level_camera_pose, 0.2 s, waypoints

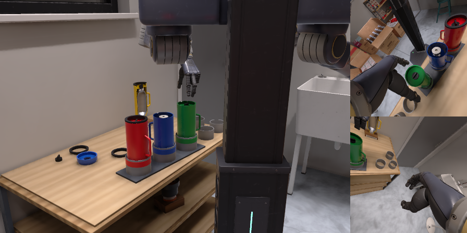R 400 254 1282, 0 100 0, -22 0 98, 43, tips 15 17 124, 24 76 125, 6 76 125, -10 40 66, -22 39 59. L 40 326 1377, -14 99 3, -42 -9 90, 96, tips 15 12 123, 24 -103 125, 6 -105 126, -10 -40 66, -21 -39 60. Base. Camera 615, 0 31 95, 100 1 0
R600563571500600500478500598043t500500500i500500500m500500500r500500500l500500500 L510582594486599503458491590096t500500500i500500500m500500500r500500500l500500500 B500500500

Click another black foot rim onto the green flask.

R600564571500600500478500598043l501500500 L505579597475597503437481575096t500500501i500497499m500499500r500500499l501500499
